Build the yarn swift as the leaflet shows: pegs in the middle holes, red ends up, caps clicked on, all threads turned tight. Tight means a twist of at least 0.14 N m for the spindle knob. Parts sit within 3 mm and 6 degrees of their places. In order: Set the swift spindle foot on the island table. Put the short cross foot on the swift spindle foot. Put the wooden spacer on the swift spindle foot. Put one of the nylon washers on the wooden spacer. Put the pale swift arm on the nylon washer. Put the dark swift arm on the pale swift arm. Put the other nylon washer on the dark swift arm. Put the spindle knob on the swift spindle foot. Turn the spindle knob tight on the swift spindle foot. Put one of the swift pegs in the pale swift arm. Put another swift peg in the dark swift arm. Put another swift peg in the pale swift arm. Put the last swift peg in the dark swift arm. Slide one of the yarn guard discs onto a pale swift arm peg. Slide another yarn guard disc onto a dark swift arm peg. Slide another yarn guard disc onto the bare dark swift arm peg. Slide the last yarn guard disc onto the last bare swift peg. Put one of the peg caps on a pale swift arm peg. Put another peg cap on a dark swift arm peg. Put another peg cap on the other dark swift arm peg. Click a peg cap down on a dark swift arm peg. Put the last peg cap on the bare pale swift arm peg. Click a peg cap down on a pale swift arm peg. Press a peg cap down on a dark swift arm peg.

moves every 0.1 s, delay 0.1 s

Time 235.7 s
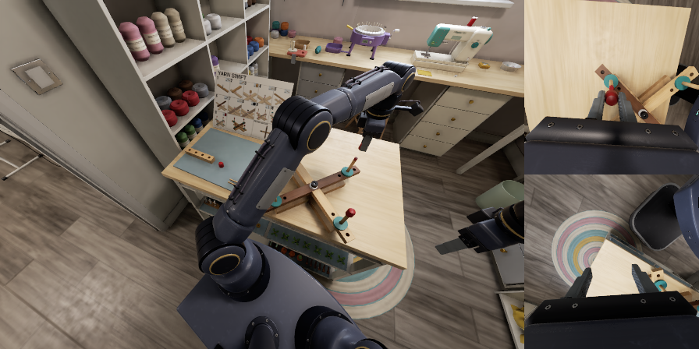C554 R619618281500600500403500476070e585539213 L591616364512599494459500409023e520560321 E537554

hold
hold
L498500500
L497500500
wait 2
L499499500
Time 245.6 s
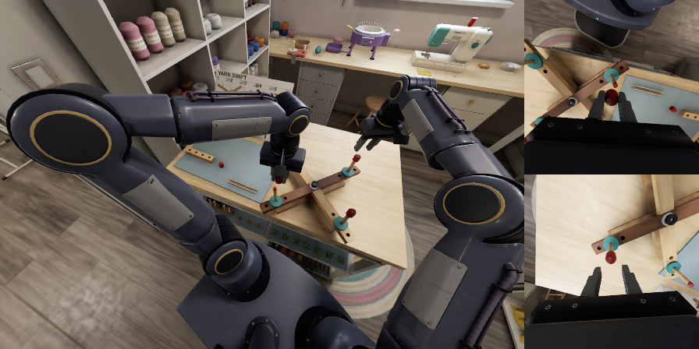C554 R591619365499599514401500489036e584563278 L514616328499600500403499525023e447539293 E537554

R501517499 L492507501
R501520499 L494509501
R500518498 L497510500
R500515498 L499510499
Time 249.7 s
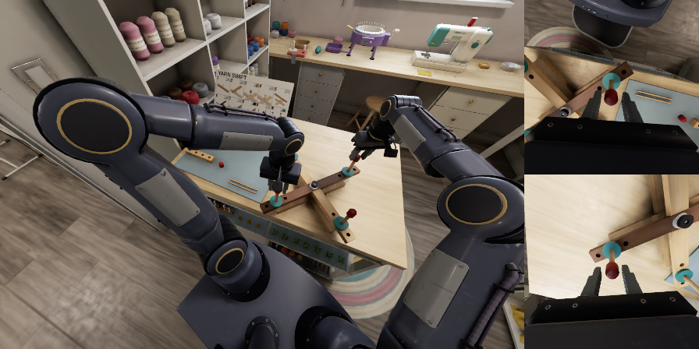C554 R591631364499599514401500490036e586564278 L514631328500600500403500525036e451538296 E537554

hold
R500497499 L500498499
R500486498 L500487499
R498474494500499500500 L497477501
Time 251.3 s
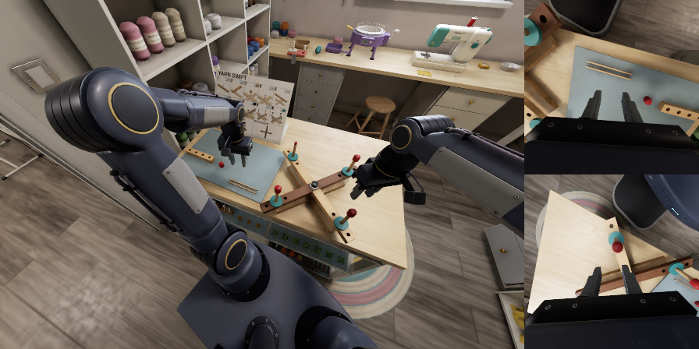C554 R572617313500600502402500482036e583539236 L475639363501600499403501522036e454538300 E537554

R496503488 L466524531
R499501495499500500500 L467527530500499500500
L471525526
L474522522501499500500
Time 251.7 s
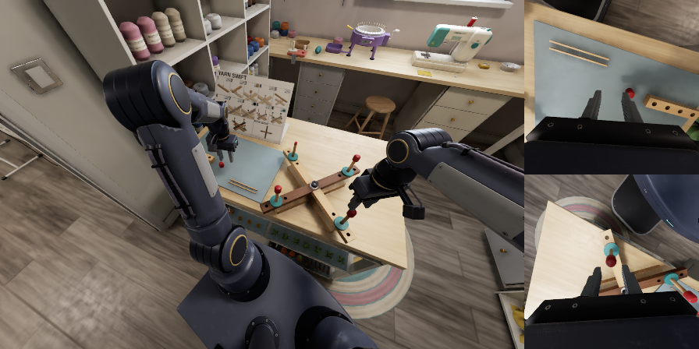C554 R570619308500600501402500481036e582538233 L460649377501600499402501521036e459542315 E537554

L481515516
L488510511
L495505505
hold
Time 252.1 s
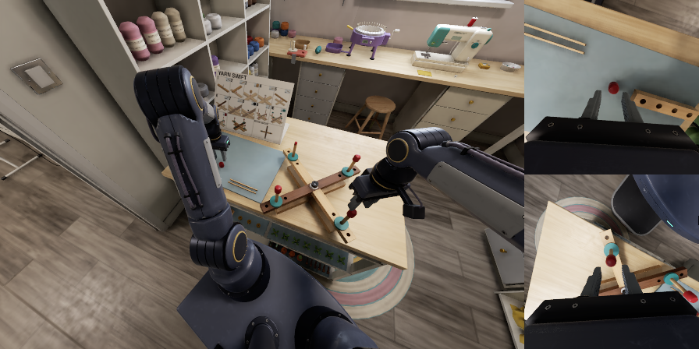C554 R570619307500600500402500481036e582538233 L451657384501600499402501520036e460548325 E537554

L500499499
hold
L500500499
L500507499500500501500
L500515499
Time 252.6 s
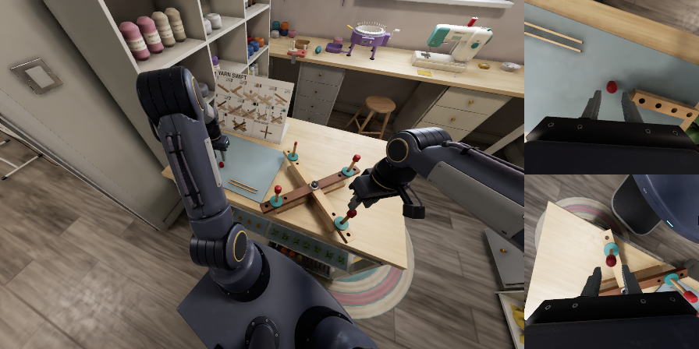C554 R570619307500600500402500481036e582538233 L451657385501600500402501520036e460548326 E537554

L500518499
L500518498
L500515498
L500511499501499500464
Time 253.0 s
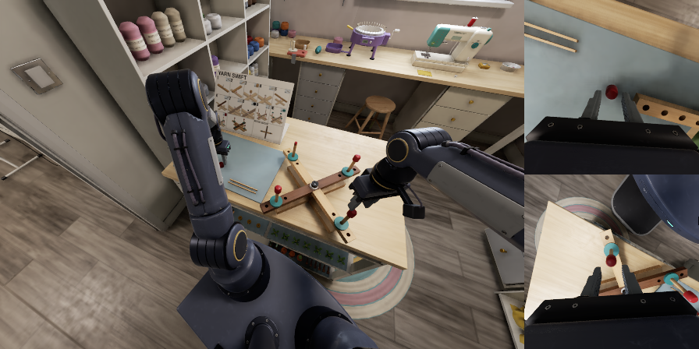C554 R570619307500600500402500481036e582538233 L451665385500600499402500521036e461551330 E537554

L500506499
L500502499
hold
hold
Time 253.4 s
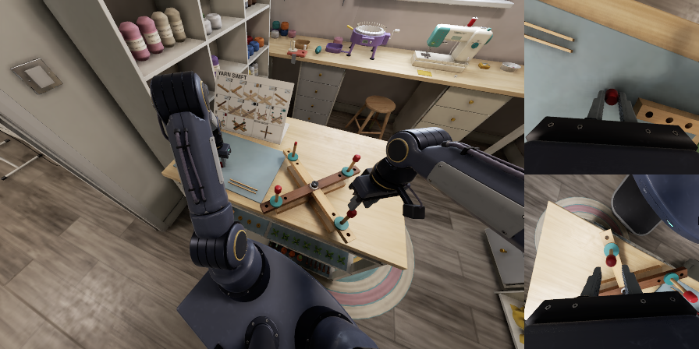C554 R570619307500600500402500481036e582538233 L451669385500600500402500520023e461553332 E537554

hold
hold
L502487499
L507474499
L521467498
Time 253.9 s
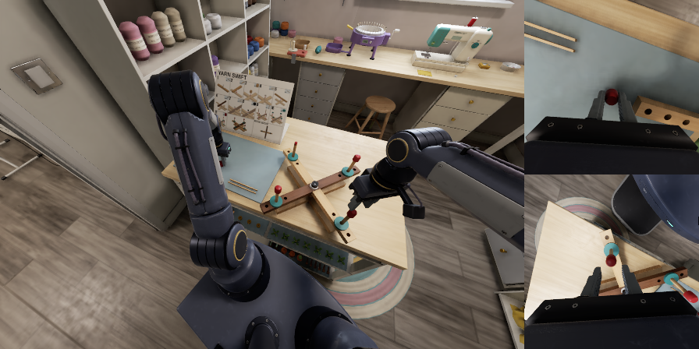C554 R570619307500600500402500481036e582538233 L451665385500600500402500520023e461552331 E537554

L534465498
L541466498
L543466499
L544468499
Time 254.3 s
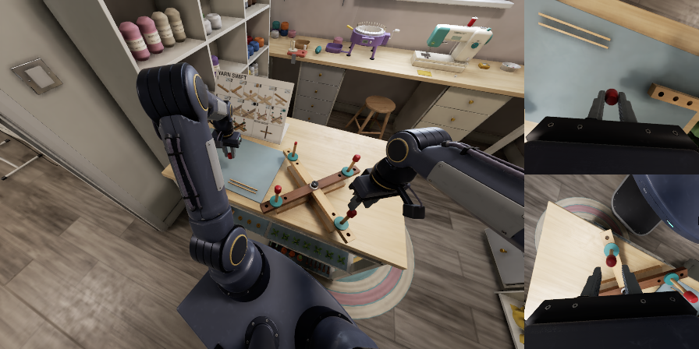C554 R570619307500600500402500481036e582538233 L466650385500600500402500520023e463546322 E537554

L546470498
L548472498
L548473498
L548474498
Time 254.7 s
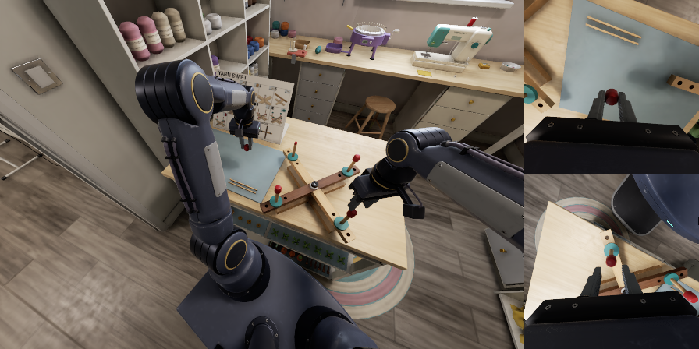C554 R570619307500600500402500481036e582538233 L484639385500600500402500520023e467543318 E537554

L547474498
L548473498
L546475498
L548477498
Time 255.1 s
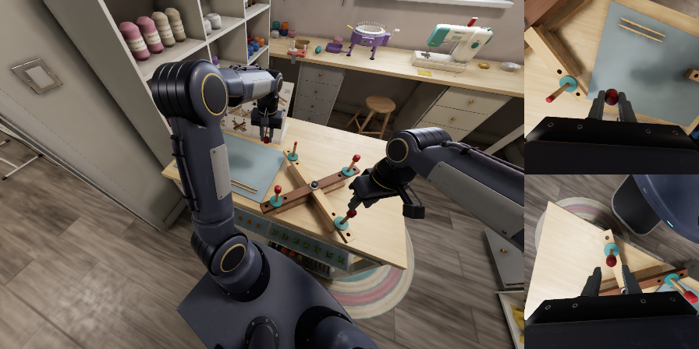C554 R570619307500600500402500481036e582538233 L507626385500600500402500520023e473542318 E537554

L548480498500501500500
L546483499
L541487499
L530491498
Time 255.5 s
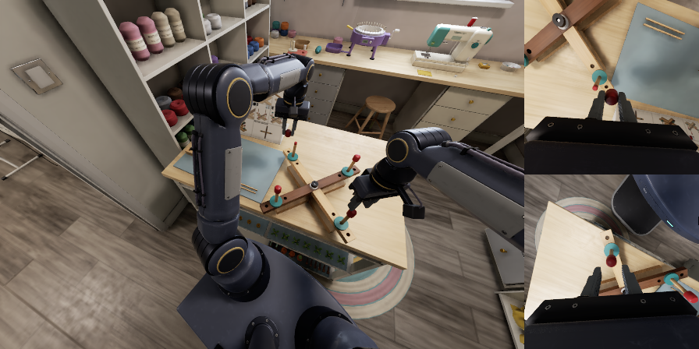C554 R570619307500600500402500481036e582538233 L528618385499600500402499520023e483544321 E537554

L520493498
L509496499
hold
hold
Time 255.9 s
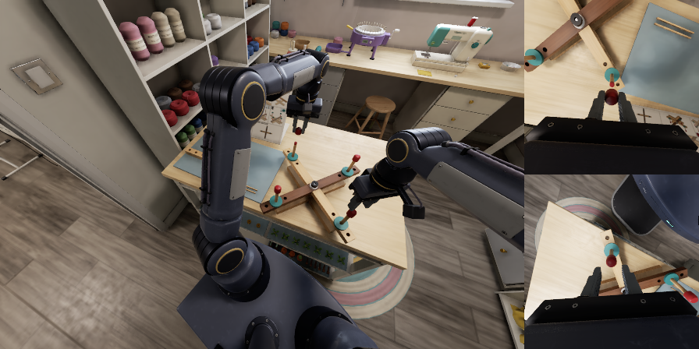C554 R570619307500600500402500481036e582538233 L535616385500600500402500520023e488546323 E537554

R500508499 L500509499
R500517498 L500519499
R500520499 L499523499
R500518499 L499521499
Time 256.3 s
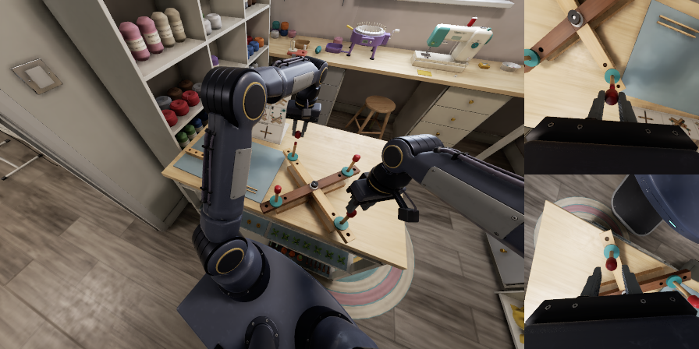C554 R570624307500600500402500481036e582539234 L535622385500600500402500520023e489547323 E537554

R500515499 L499516498
R499512498500500500464 L500511498
R499507499 L500508499
R500503499 L499508499
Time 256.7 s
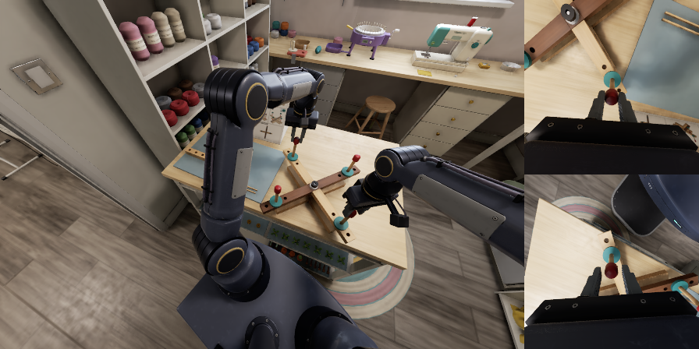C554 R570630307500600500402500481036e583539236 L535628385500600500402500520023e489547325 E537554

L499505499
hold
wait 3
R499502499 L501502499
R499505499 L501505499
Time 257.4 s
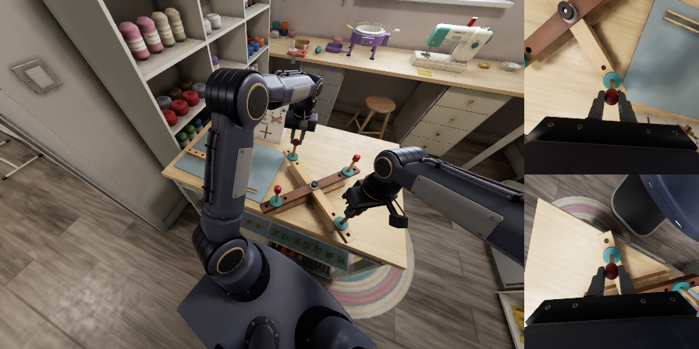C554 R570631307500600500402500481023e583539237 L535630385500600500402500520023e490548325 E537554

R499507498 L501507499
R499509498 L500510500
hold
L499509499
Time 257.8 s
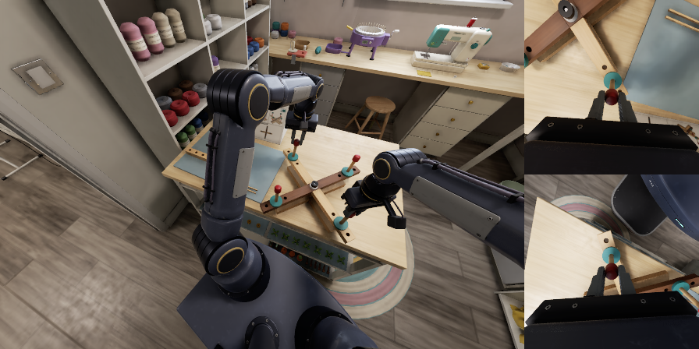C554 R570631308500600501402500481023e583539238 L536631386500600501402500520023e491548326 E537554

hold
hold
R500503499 L499504499
R500499499499500500513 L499499499499500501513
R499499499 L499498499
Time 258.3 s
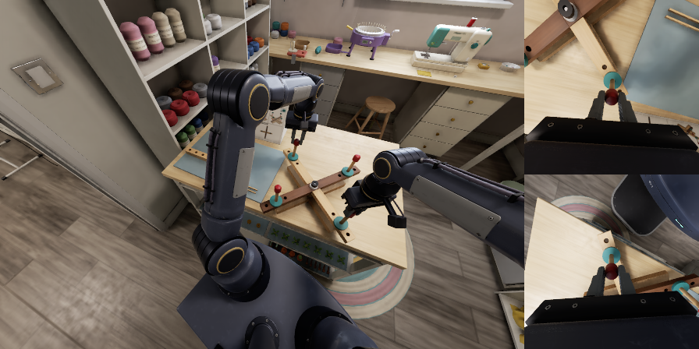C554 R570631307500600500402500481023e583539238 L536631386500600501402500520023e490548326 E537554

hold
R499499498
hold
hold
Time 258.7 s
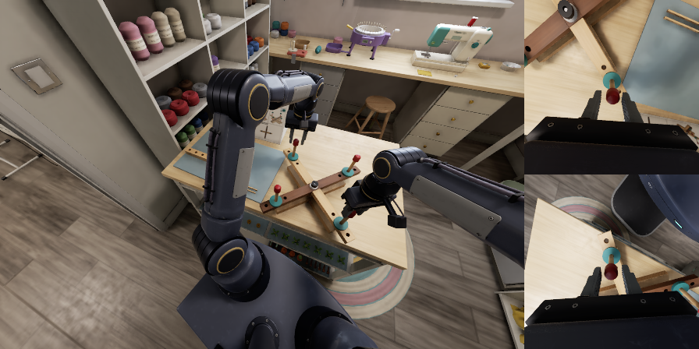C554 R569631307500600500402500481036e583539237 L535631385499600500402499520036e490548325 E537554

hold
hold
hold
hold
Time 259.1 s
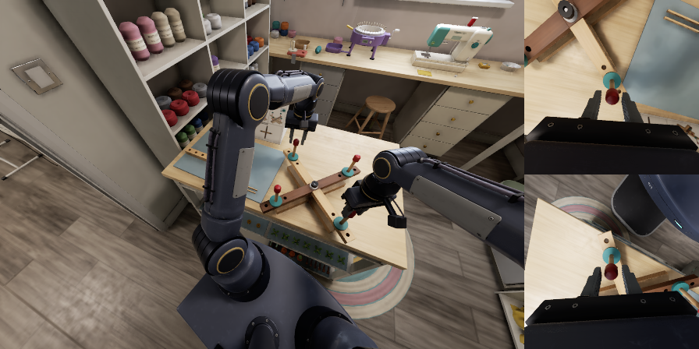C554 R569631307500600500402500481036e583539237 L535631385499600500402499520036e490548325 E537554

hold
L500488499
L499476496
L494471484500499499500
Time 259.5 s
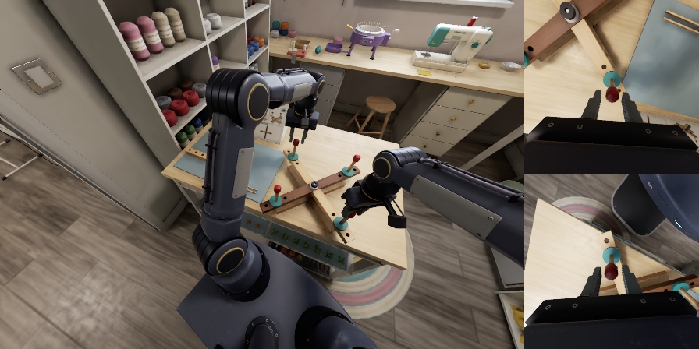C554 R569631307500600500402500481036e583539237 L535627385499600500402499520036e490548325 E537554

L488474470
L484479460500499500500
L482485456
L482491455500499500500
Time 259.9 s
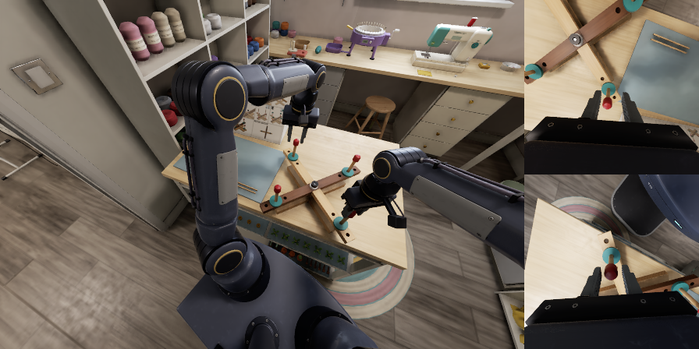C554 R569631307500600500402500481036e583539237 L530617372500600500402500519036e481541316 E537554

L482495453500498500500
L481497452
L481498453499499501500
L482500455
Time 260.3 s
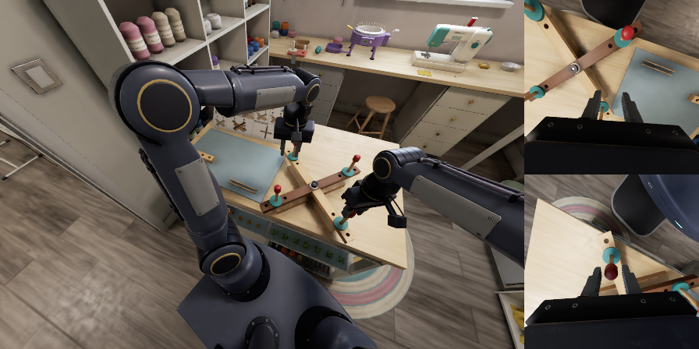C554 R570631307500600500402500481036e583539237 L524615354501600501402500517036e465537304 E537554

L483503458499499500500
L484506462
L486508466499499500500
L490507474
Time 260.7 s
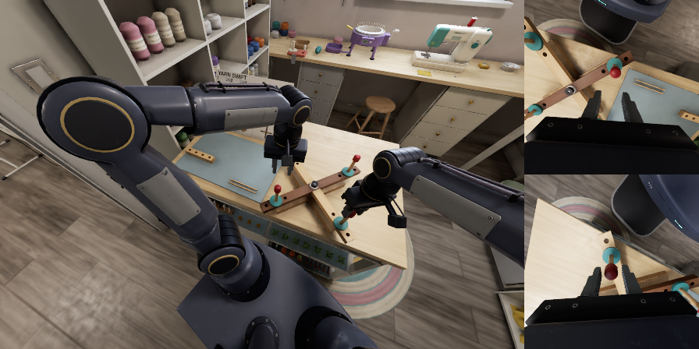C554 R570631307500600500402500481036e583539237 L516617334501600500401500516036e451538297 E537554

L494504482
L497502491
hold
L499499499
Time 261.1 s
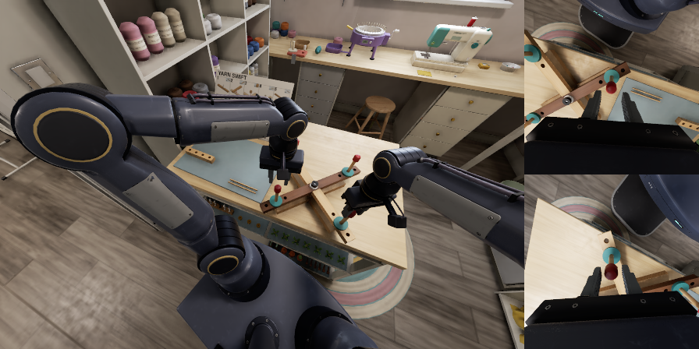C554 R570631307500600500402500481036e583539237 L514619328500600500401500516036e446540295 E537554

hold
L500501499
R500499499 L500509499501499500500
R500498499500500500464 L500516500
R500499499 L500519500
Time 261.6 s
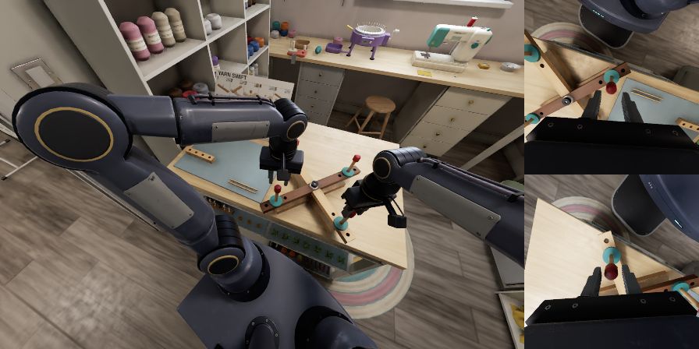C554 R570631307500600500402500481036e583539237 L514621328500600500401500515036e447540295 E537554

R500501499 L500518500
L500514499
L500511499500500500464
L499507498
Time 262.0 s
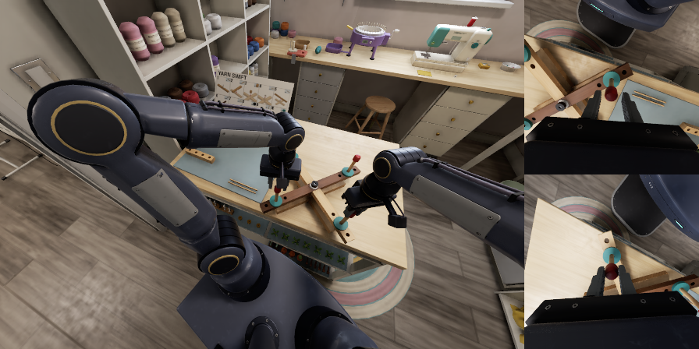C554 R570631307500600500402500481023e583539238 L514629329500600500401500515036e450539296 E537554

L500503499
L500501499
hold
hold
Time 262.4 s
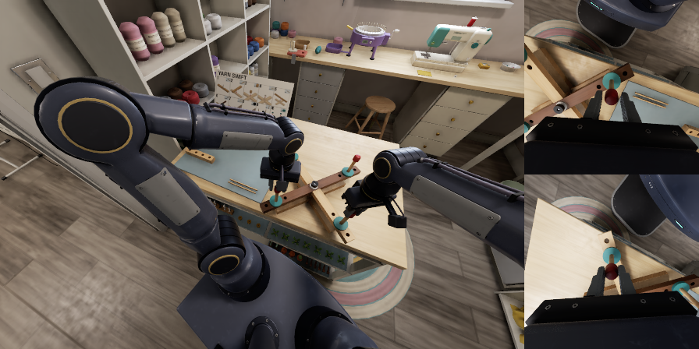C554 R570631307500600500402500481023e583539237 L514631329500600500401500515025e451538297 E537554

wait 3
R500500500 L499499500
R501500500501500500513 L499499501500500500513
hold
hold
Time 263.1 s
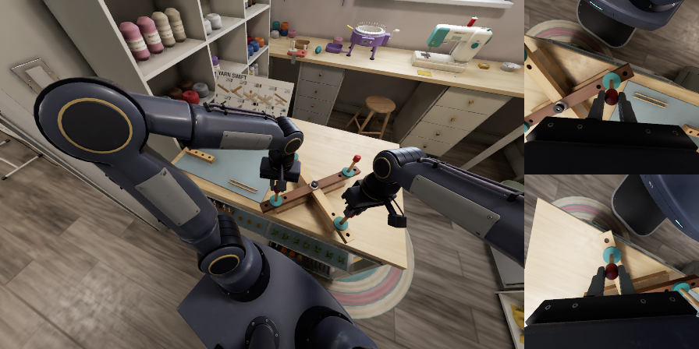C554 R570631307500600500402500481023e583539238 L514631329500600500401500515023e451538297 E537554

R499499499500500500500
hold
hold
hold
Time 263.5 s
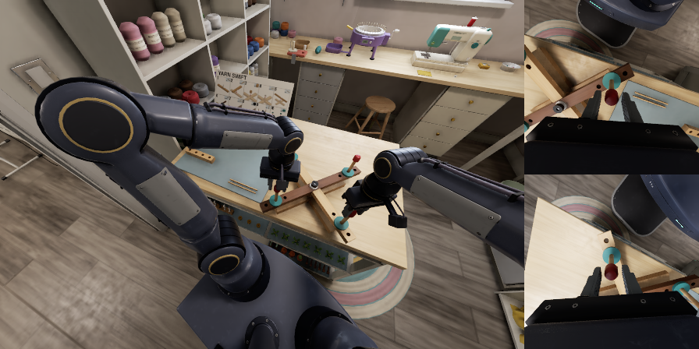C554 R570631308500600500402500481036e583539238 L514631329500600500401500515036e451538297 E537554

hold
hold
R500498499 L500498499
R500488499 L499487499
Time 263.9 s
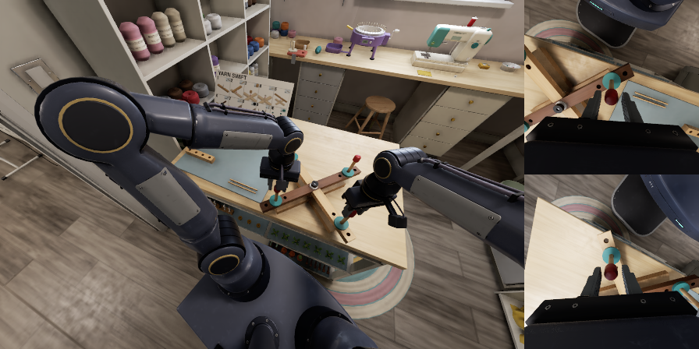C554 R570631307500600500402500481036e583539237 L514631329500600500401500515036e451538297 E537554

R501477498500500500540 L498474500500500500540
R507468493500500500540 L488467507500500500540
R515465487500500500540 L477466516500500500540
R521470483500500500540 L467472524500500500540
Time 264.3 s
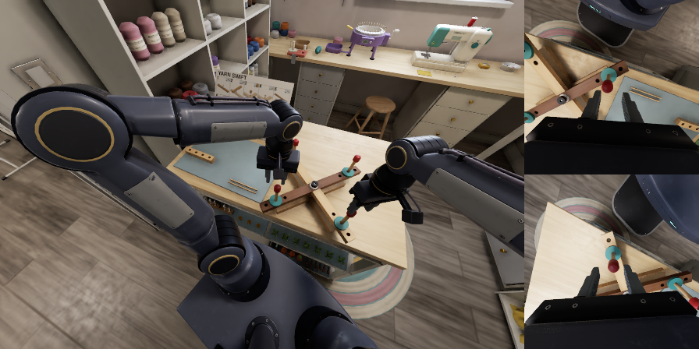C554 R571623306500600500402500481043e583538233 L512622330500600500401500515037e446540294 E537554

R523481481500500500540 L462481528500500501540
R520490485500500500539 L464490527500500501540
R514495489 L468495524501500501530
R507498493 L475499518
